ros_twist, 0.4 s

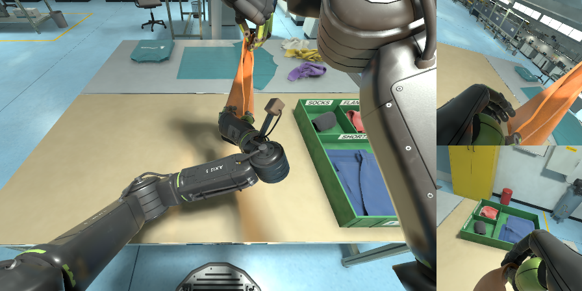R 591 -78 1261, 33 -6 -94, -18 -98 0, 0, tips 13 46 121, 21 56 125, 3 57 126, -12 50 122, -27 52 110. L 517 -64 1091, 88 -31 -35, -34 -94 0, 25, tips 15 -27 124, 21 -67 125, 4 -67 125, -12 -67 121, -28 -69 109. Base. Head 0 50. Camera 101 0 1438, 64 0 -77, 0 -100 0

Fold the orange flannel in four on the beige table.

right_twist: {linear: {x: 0.000, y: 0.000, z: 0.000}, angular: {x: 0.00, y: 0.00, z: 0.00}}
right_gripper: {position: 0.000}
right_thumb: {thumb_x: 0.000, thumb_y: 0.000, thumb_z: 0.000}
right_index: {index_x: 0.000, index_y: 0.000, index_z: 0.000}
right_middle: {middle_x: 0.000, middle_y: 0.000, middle_z: 0.000}
right_ring: {ring_x: 0.000, ring_y: 0.000, ring_z: 0.000}
right_little: {little_x: 0.000, little_y: 0.000, little_z: 0.000}
left_twist: {linear: {x: 0.027, y: -0.001, z: -0.003}, angular: {x: 0.00, y: 0.00, z: 0.00}}
left_gripper: {position: 0.024}
left_thumb: {thumb_x: 0.000, thumb_y: 0.001, thumb_z: 0.000}
left_index: {index_x: 0.000, index_y: -0.002, index_z: 0.000}
left_middle: {middle_x: 0.000, middle_y: -0.002, middle_z: 0.000}
left_ring: {ring_x: 0.000, ring_y: 0.000, ring_z: 0.000}
left_little: {little_x: 0.000, little_y: 0.000, little_z: 0.000}
cmd_vel: {linear: {x: 0.000, y: 0.000}, angular: {z: 0.000}}
head: {pan: 0.00, tilt: 0.00}
